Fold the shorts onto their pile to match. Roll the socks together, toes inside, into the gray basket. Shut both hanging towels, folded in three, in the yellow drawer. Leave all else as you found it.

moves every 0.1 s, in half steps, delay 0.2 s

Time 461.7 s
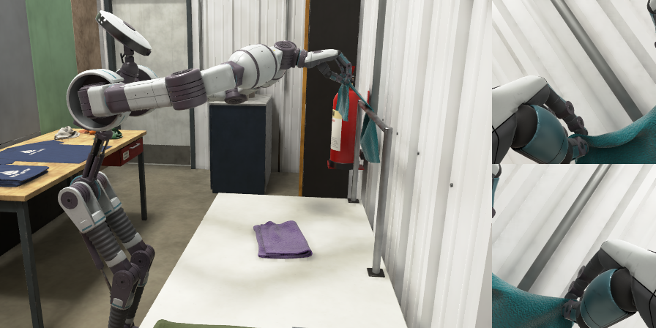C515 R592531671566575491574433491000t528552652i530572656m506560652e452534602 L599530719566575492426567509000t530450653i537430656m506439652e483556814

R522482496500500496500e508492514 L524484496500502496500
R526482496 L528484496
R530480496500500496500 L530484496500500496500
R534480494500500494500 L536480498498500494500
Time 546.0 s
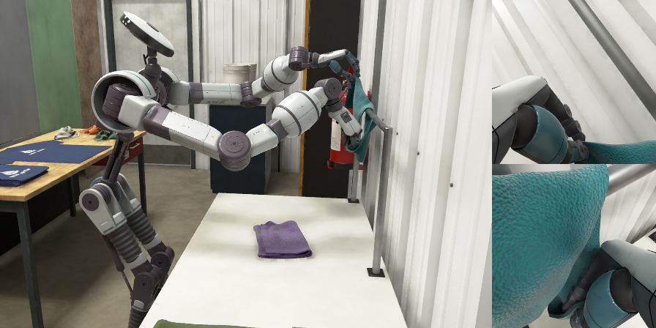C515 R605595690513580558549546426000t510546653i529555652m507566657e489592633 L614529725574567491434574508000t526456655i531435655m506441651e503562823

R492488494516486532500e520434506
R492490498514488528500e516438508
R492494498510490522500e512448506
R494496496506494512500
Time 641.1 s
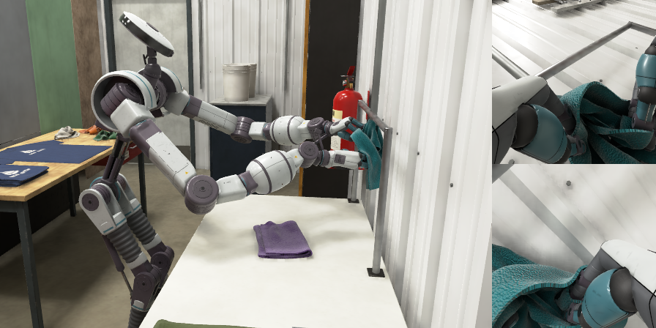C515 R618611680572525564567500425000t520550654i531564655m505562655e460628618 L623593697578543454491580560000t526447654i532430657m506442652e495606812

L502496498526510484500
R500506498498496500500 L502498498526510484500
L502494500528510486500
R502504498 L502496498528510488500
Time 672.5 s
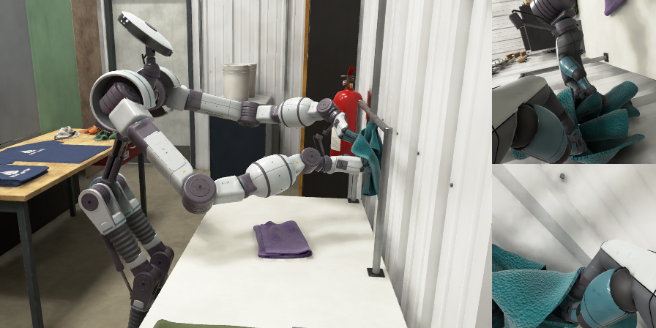C515 R618616677568527568571499429000t525549654i531564656m505558653e459627614 L623597697582541461542501591000t527447653i526428657m506444651e504586810

R508538496
R510540496
R510542498
R510542498
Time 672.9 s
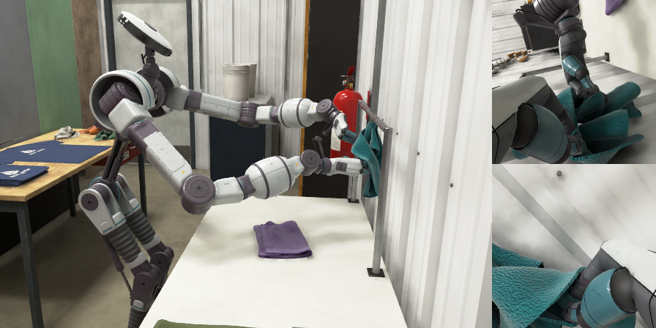C515 R618618677568526568571499429000t526549654i531564656m505558653e459628615 L622598698583541461542502591000t526447653i526428657m506444651e504587810

R510542496
Re496504498
hold
hold
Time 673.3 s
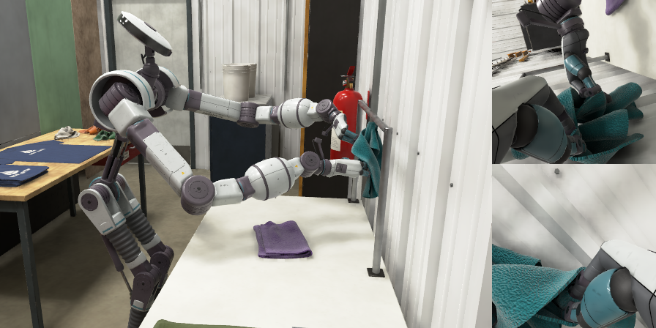C515 R618619677569525568571499429000t526549654i531564656m505558653e458629616 L622598698583541461542502591000t526447653i526428657m506444651e504587810

hold
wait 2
R510538496 L502558498
R510540496 L502544498
L502532498
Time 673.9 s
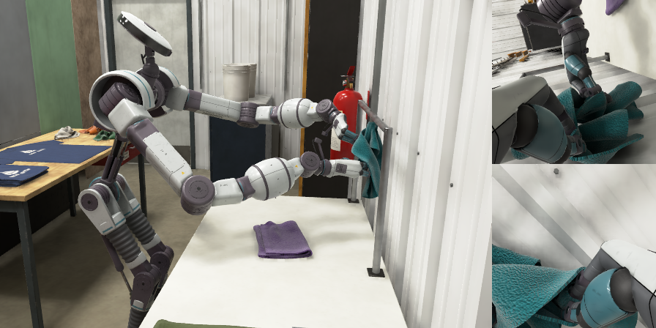C515 R618619677569525568571500429000t526549654i531564656m505558652e458629616 L622598698583541461542502591000t526447653i526428657m506444651e504587810

R510536496 L502522498
R508526496 L502524498
R506516496
R506508496 L504542500
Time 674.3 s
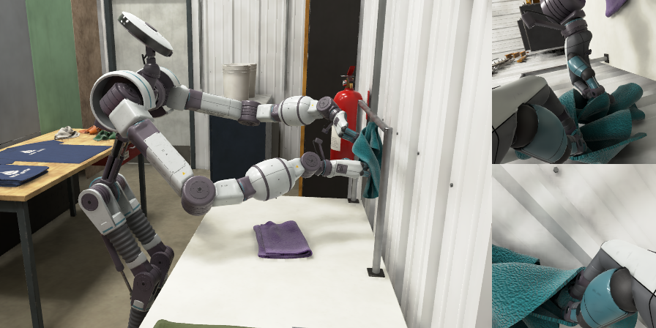C515 R618619677568525568571500429000t526549654i531564656m505557652e458629616 L622595697582543462542500591000t527447653i527429657m506443651e504585810

R506504498 L502550500
R504506498e502492494 L500558500
Re500496496 L500566500
L500572500
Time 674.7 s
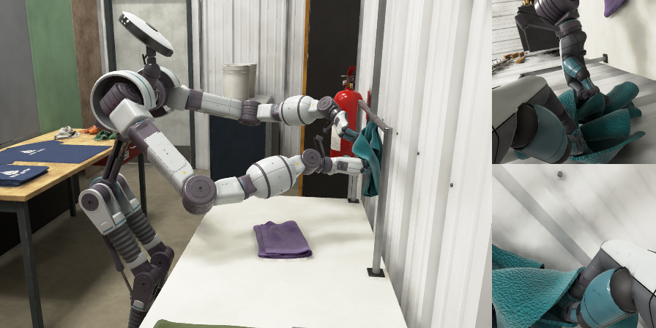C515 R618617677568526568571500429000t526549654i531564656m505557652e459628615 L623596697582543462542500591000t527447653i527429657m506443651e505584810

R508520498 L498576500
R508526498 L498576500
R510532498 L498576502
R510536498
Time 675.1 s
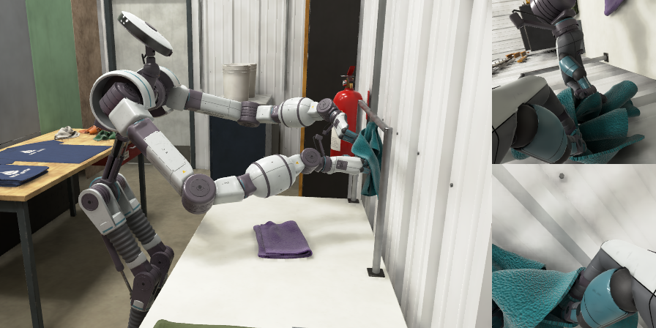C515 R618616677568527568571499429000t526549654i531564656m505557652e459627615 L623597697582541461542501591000t527447653i526428657m506444651e504586809

R510538498 L500574500
R508542498
R510542496
R510542496
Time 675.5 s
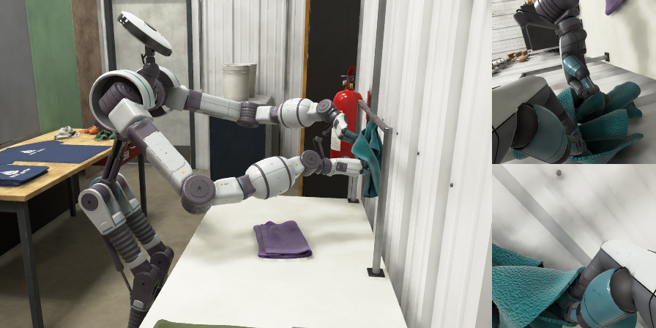C515 R618618677568526568571499429000t526549654i531564656m505557652e459628616 L622598697582541461542502591000t526447653i526428657m506444651e504587810

R510542496e496506498
Re496506498
hold
hold
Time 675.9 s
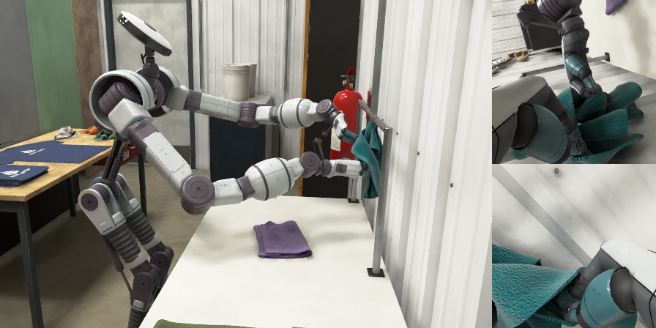C515 R618619677569525568571499429000t526549654i531564656m505557652e458629616 L622598698583541461542502591000t526447653i526428657m506444651e504587809

hold
hold
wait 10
R510540496 L502584500
R510542496 L500594500
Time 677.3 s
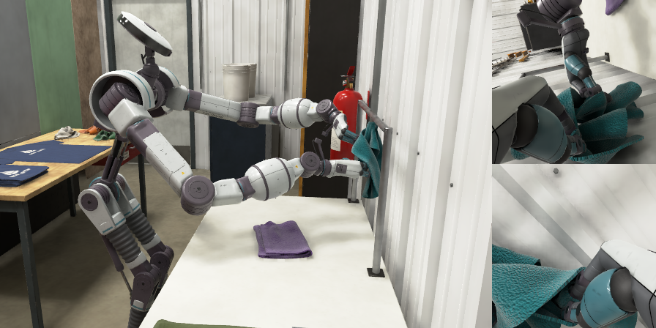C515 R618619677569525568571500429000t526549654i531564656m506557652e458629616 L622598697583541461542502591000t526447653i526428657m506444651e504587809

L500594500
hold
R514512498500500502500 L516514498500500502500
hold
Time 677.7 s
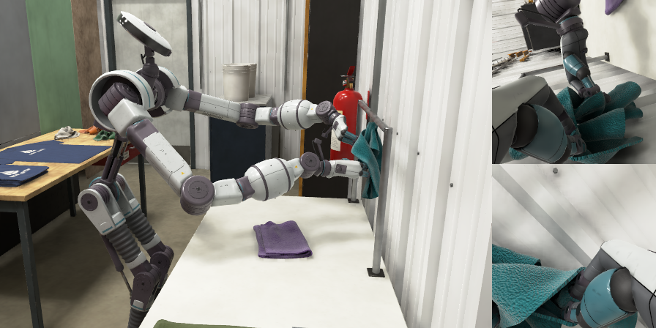C515 R617620677569525568571500429000t526549654i531564656m506557652e458629616 L622599697583540461542503591000t526447653i525428657m506443651e503589809

hold
hold
hold
hold
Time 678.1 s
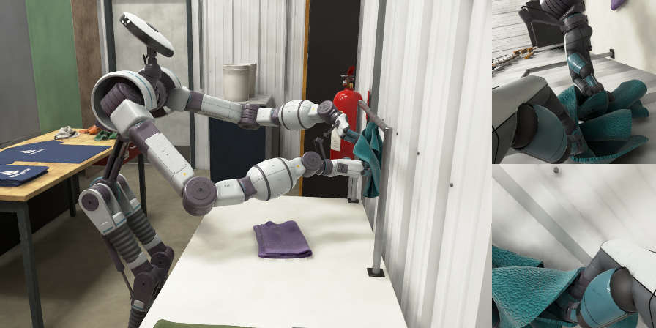C515 R619618677568524569571501429000t526549654i531564656m506557652e459629616 L624597697583539460541506591000t528446653i528428657m506444651e503589810

R506530498 L500550500510502504500
R506538498496500502500 L498568502514504504500
R504540496494502504500 L494582502518504506500
R502542496 L492594502518504506500
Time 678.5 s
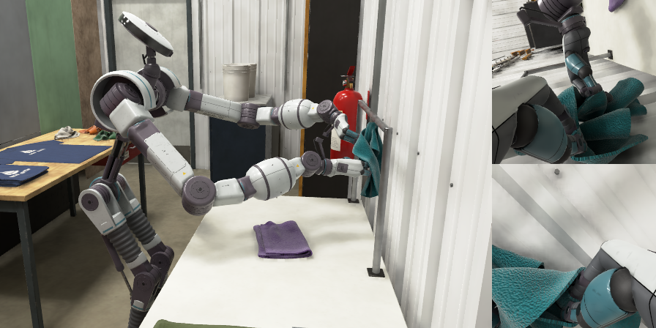C515 R619618677569524569571500429000t526549654i531564656m506557652e459629616 L624597697583540461541504591000t528446653i528428657m506444651e504588810

R506542496 L496592502516504508500
L500590502
R516514498500500502500 L516516498500500502500
R514512498
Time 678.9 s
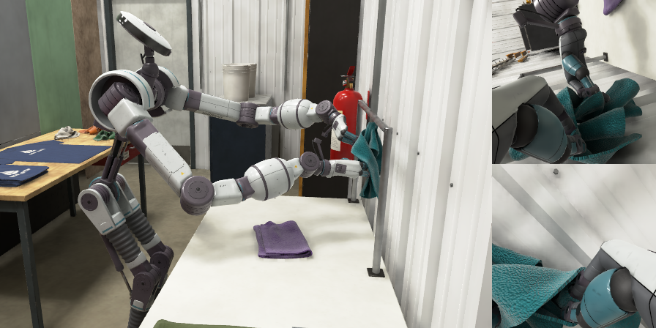C515 R617619677569525568570499429000t526549654i531564656m506557652e458630617 L622599698583541461542501591000t527446653i525428657m506444651e504588809

hold
hold
hold
hold
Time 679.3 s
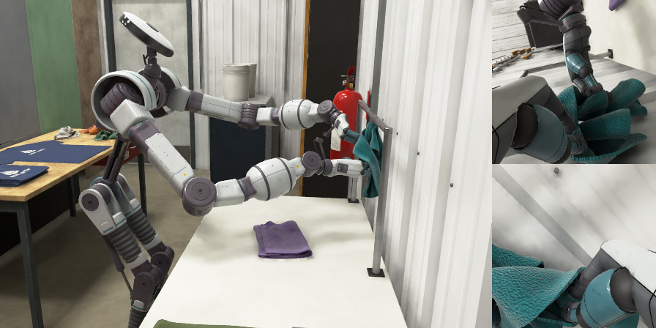C515 R619618677569524568571500429000t526549654i531564656m506557652e459630617 L624597697583539461541504591000t528446653i527428657m506444651e504588810

R506528498 L502548500510502504500
R506534496496500504500 L498568502512504504500
R504538496 L494582502514504506500
R504540494496500504500 L492592502516504508500
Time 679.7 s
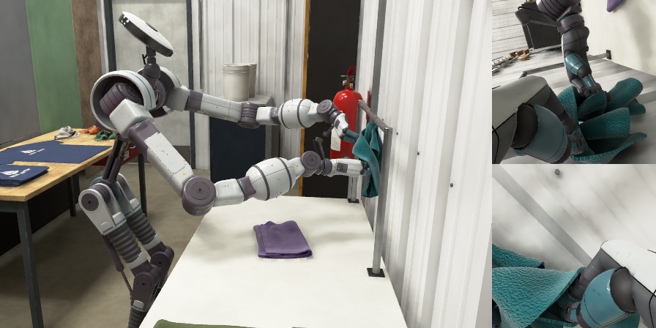C515 R618618677569524568571500429000t526549654i531564656m506557652e458630617 L624597697583540461541502591000t528446653i527428657m506444651e504588810

R508542496 L496592500
hold
R514514500500500502500 L516514498500500502500
hold
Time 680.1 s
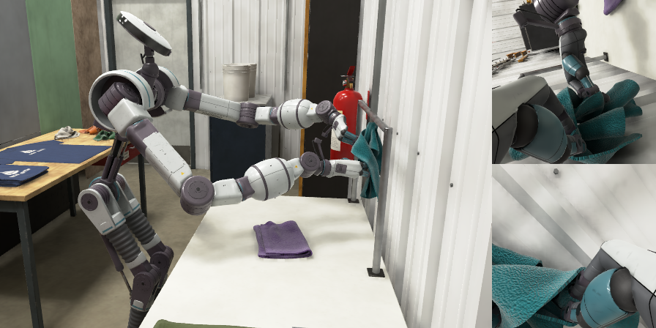C515 R617619677569525569571500429000t526549654i531564656m506557652e458629617 L622599697583541461542502591000t527446653i525428657m506444651e503588809

hold
hold
hold
R504520496
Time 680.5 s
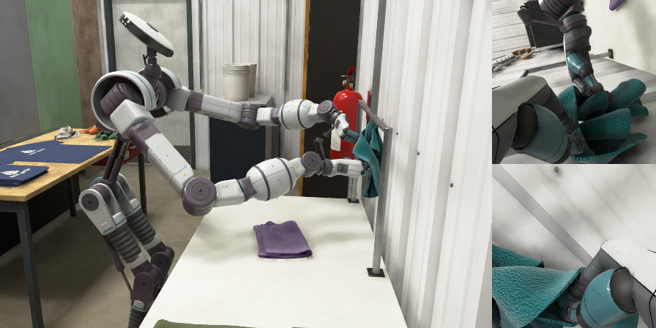C515 R619618677568524569571501429000t526549654i531564656m506557652e459630617 L624597697583539461541504591000t528446653i528428657m506444651e504588810

L504536500508502502500
R506528496 L500552500510502504500
R504534496496502502500 L496568502512504506500
R502538494494502504500 L492584502514504506500
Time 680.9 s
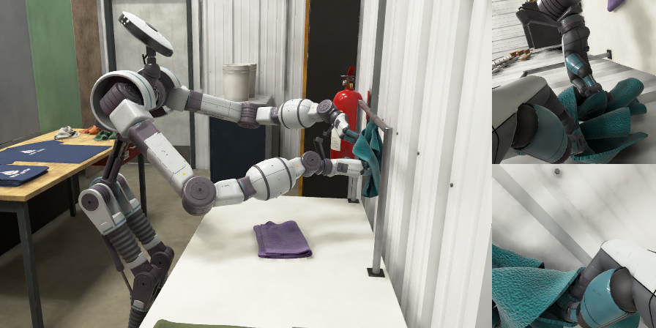C515 R619618677568524569571500429000t526548654i531564656m506557652e458630617 L624597697583540461541503591000t529446653i528428657m506444651e504588810

R506540494 L494592502516504508500
L498590502516504508500
R512538496 L502588502
R514514498500500502500 L516516498500500502500
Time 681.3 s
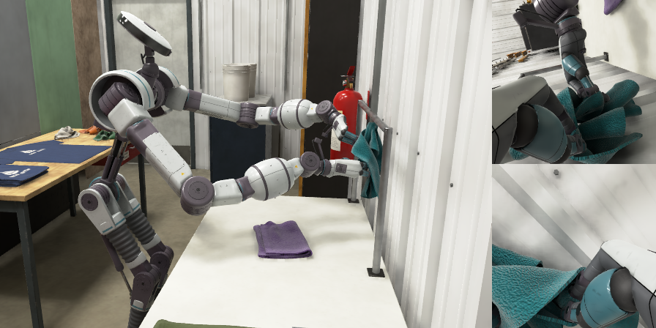C515 R618619677569525568570499429000t526549654i531564656m506557652e458630617 L622599698583541461542501591000t527446653i525428657m506445651e503588809

R514514498
hold
hold
hold
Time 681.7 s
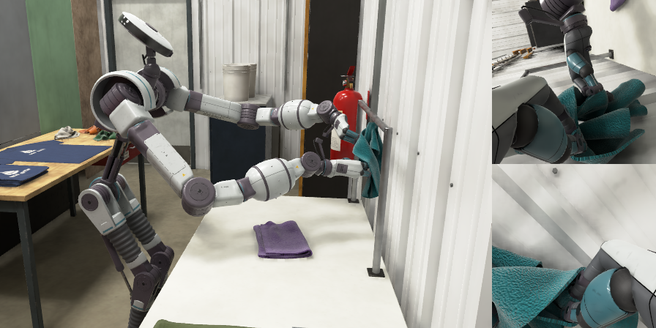C515 R619619677569524569571501429000t526548654i531564656m506557652e458631618 L624597697583540461541505591000t528446653i527428657m506444651e503589809

hold
hold
hold
hold
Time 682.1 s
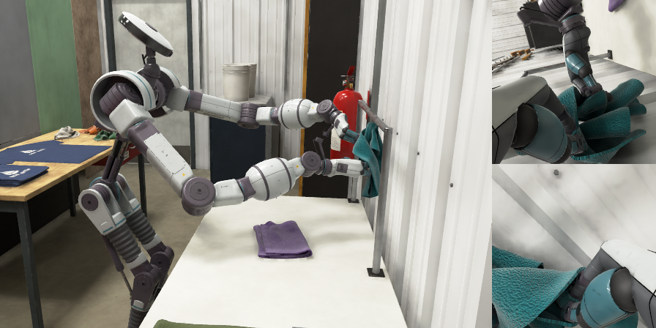C515 R618618677569524569571500429000t526548654i531564656m506557652e458630617 L624597697583540461541504591000t529446653i528428657m506444651e504588809

hold
hold
hold
hold
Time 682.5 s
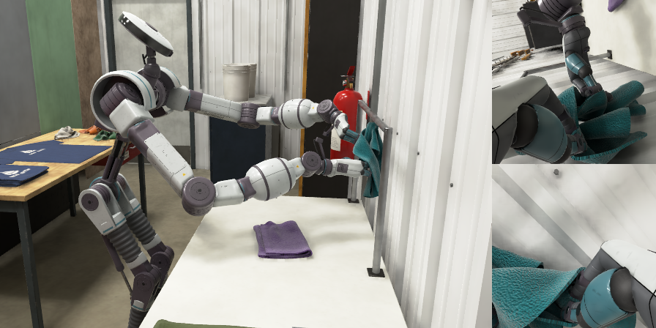C515 R619618677569524569571500429000t526548654i531564656m506557652e458630617 L624597697583540461541504591000t529446653i528428657m506444651e504588809

hold
hold
hold
hold
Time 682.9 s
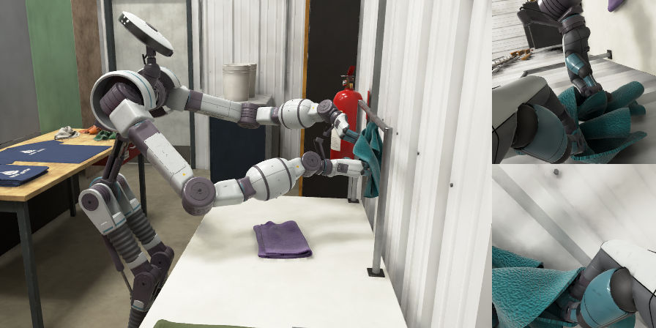C515 R619618677569524569571500429000t526548654i531564656m506557652e458630617 L624597697583540461541504591000t529446653i528428657m506444651e504588809

hold
hold
hold
hold
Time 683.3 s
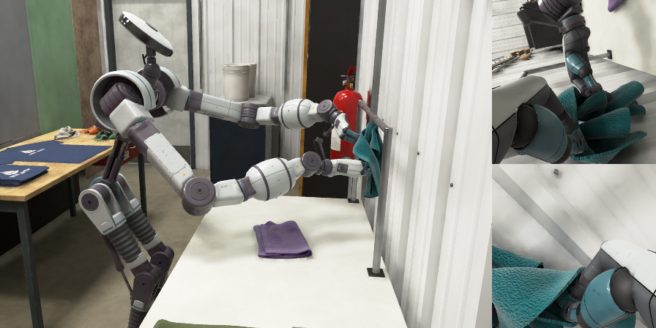C515 R619618677569524569571500429000t526548654i531564656m506557652e458630617 L624597697583540461541504591000t529446653i528428657m506444651e504588809

hold
hold
hold
hold
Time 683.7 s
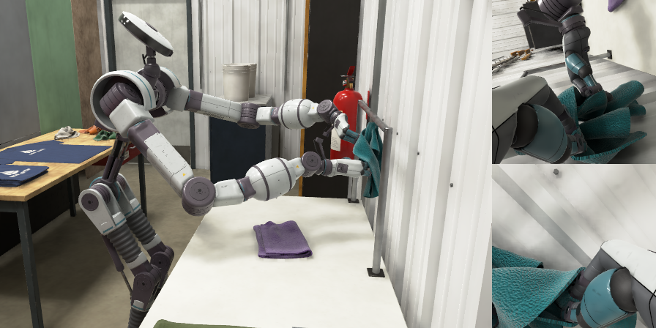C515 R619618677569524569571500429000t526548654i531564656m506557652e458630617 L624597697583540461541504591000t529446653i528428657m506444651e504588809

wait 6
Rt499529488i498481492m501500499
Rt497506495i499501498m500514501
Rt494485499i497517499m500525503
Rt492481499i495520499m500521502
Rt491479500i496519498m500516501
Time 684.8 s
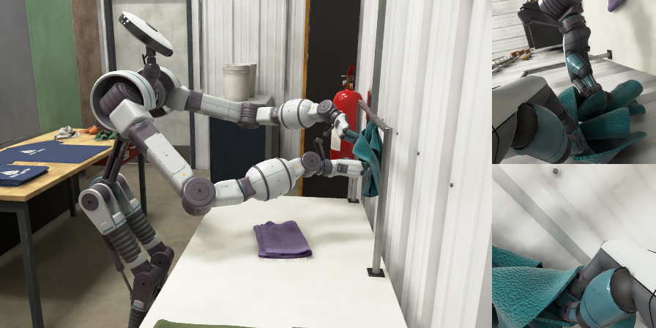C515 R619619677569524568571500429000t529548654i536566656m506560652e458630617 L624597697583540461541504591000t528446653i528428657m506444651e504588809

Rt491485499i497513498
Rt493490499i498508499
hold
R496506492t501503500i501497501
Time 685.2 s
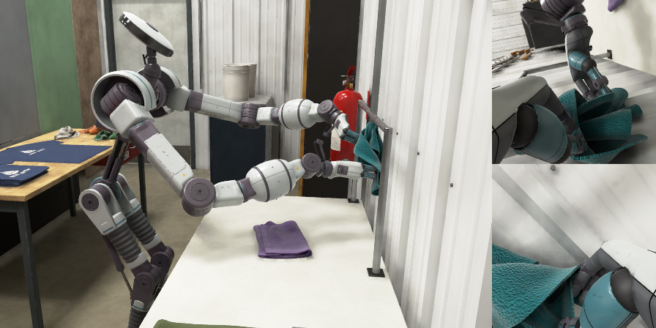C515 R619620676569525568570500429038t523528653i529588653m506585654e458630617 L624597697583540461541504591000t528446653i528428657m506444651e504588809

R484508484500502500500t503506501i502494501
R474510474t503506501
R470512474498502502500e468508474
R468510474498502502500e468506472
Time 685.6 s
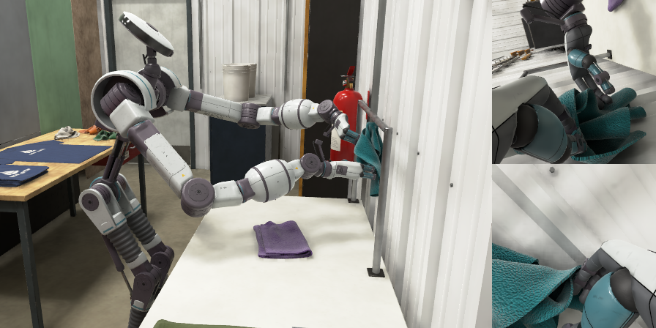C515 R617621675569525568570500429040t520527652i529588654m506586654e456631616 L624597697583540461541504591000t528446653i528428657m506444651e504588809

R466512480498504502500e466510478
R466518488500508502500
R468512500500510500500
R468514508500514500500
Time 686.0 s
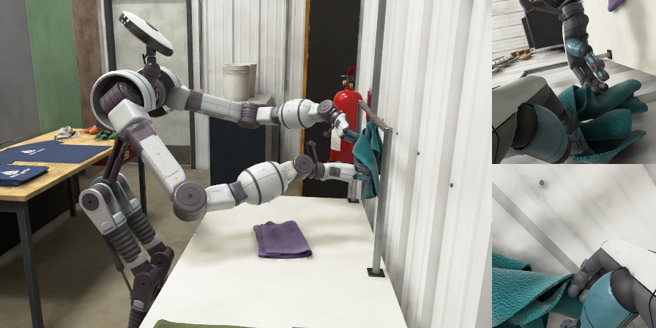C515 R610622670570527566568500427036t521530653i530586654m506586654e450633611 L624597697583540461541504591000t528446653i528428657m506444651e503588809

R468512512500518500500
R472512516500520500500e477544546
R476512518500520500500
R482510518500516500500
